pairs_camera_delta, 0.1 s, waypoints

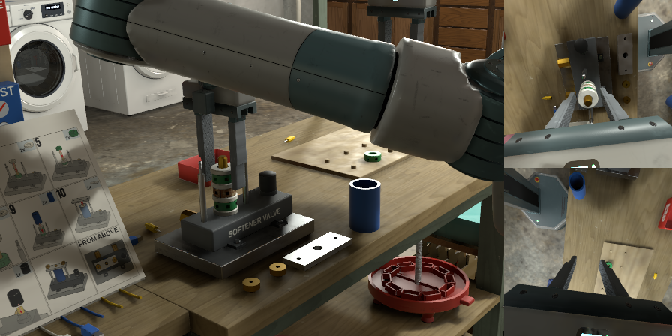R 300 -189 1432, 4 94 33, -73 -19 65, 56. L -49 16 1210, 5 95 32, 73 18 -65, 60. Base. Camera 538, -4 -94 -32

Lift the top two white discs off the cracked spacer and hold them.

R: position x=+0 y=+0 z=+0 rotation rx=+0.1 ry=-0.3 rz=-0.1 | L: position x=+0 y=+2 z=+1 rotation rx=+0.5 ry=-0.1 rz=+0.3 | base forward=+1 left=+1 turn_left=+0.0
